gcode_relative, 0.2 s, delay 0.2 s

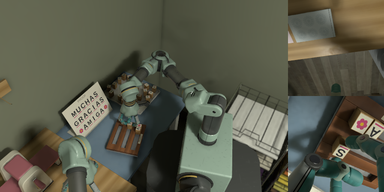R 385 -227 59, 1 0 -100, 2 100 0, 35, tips 0 27 106, 21 12 146, -21 12 147. L 411 226 248, 0 0 -100, 0 -100 0, 142, tips 0 82 147, 71 -41 147, -71 -41 147. Base. Camera 119 580 1161, 16 -66 -73, -97 -23 0

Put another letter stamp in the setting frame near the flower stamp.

T1 G91 G1 X0.9 Y-38.5 Z3.7 A0.0 B0.0 C-0.4 S34.7
T2 G91 G1 X-0.1 Y0.3 Z0.0
